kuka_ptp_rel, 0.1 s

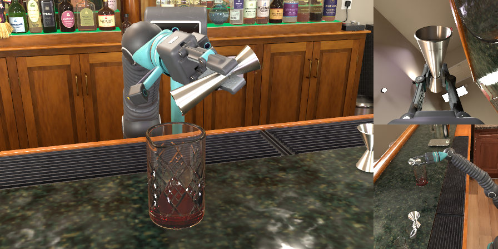R joints 6 29 24 39 46 -90, 791 34 1199, 93 36 -4, -21 46 -86, 20. Torso joints 138. Camera 1329 -164 1347, -90 23 -36, 25 97 0

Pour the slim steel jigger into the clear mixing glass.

GRIP(0.0)
